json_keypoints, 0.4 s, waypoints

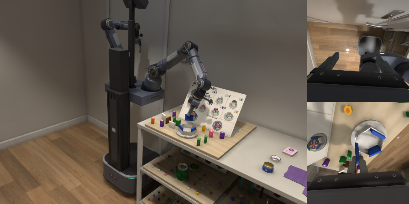R -83 -626 140, -16 29 -94, -86 -52 -1, 9. L 268 266 400, 0 0 -100, 0 -100 0, 110. Base. Camera -1332 -1406 776, 70 62 -36, 67 -74 4
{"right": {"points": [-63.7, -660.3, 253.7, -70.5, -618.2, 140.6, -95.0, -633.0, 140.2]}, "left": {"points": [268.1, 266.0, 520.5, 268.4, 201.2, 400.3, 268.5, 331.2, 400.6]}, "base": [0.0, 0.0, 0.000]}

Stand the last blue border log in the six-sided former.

{"right": {"points": [-66.9, -659.2, 247.3, -75.3, -618.1, 134.2, -97.7, -631.2, 134.1]}, "left": {"points": [268.4, 266.3, 520.3, 268.8, 201.5, 400.2, 268.9, 331.5, 400.4]}, "base": [0.2, 0.0, 0.000]}
